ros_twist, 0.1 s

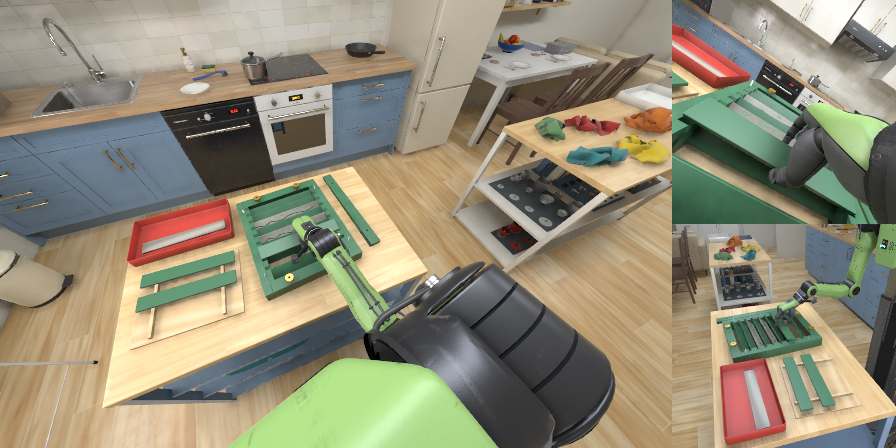R 549 -196 59, 30 2 -95, 95 -13 30, 28, tips 16 17 124, 15 77 125, 6 44 63, -10 42 56. Base. Head -35 52. Camera 112 -43 704, 51 -35 -79, -57 -82 0

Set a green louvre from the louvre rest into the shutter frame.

twist: {linear: {x: 0.000, y: 0.000, z: 0.000}, angular: {x: 0.00, y: 0.00, z: 0.00}}
gripper: {position: 0.032}
thumb: {thumb_x: 0.000, thumb_y: 0.000, thumb_z: 0.000}
index: {index_x: 0.000, index_y: 0.000, index_z: 0.000}
middle: {middle_x: 0.000, middle_y: 0.000, middle_z: 0.000}
ring: {ring_x: 0.000, ring_y: 0.000, ring_z: 0.000}
cmd_vel: {linear: {x: 0.000, y: 0.000}, angular: {z: 0.00}}
head: {pan: 0.00, tilt: 0.00}
